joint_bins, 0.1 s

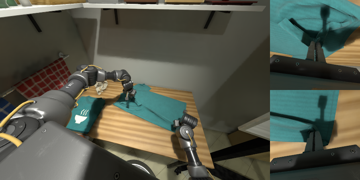R joints 15 2 -26 92 37 -93 154, 527 -173 53, 24 -1 -97, 25 -97 7, 3. L joints 76 32 -101 75 -57 -17 130, 625 284 108, 26 0 -97, 1 100 0, 4. Torso joints 879. Base. Head 23 46. Camera 125 32 776, 64 27 -72, 39 -92 0

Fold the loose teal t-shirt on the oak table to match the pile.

128 128 128 128 128 128 128 0 131 127 122 129 131 131 131 14 128 128 128 128 128 128
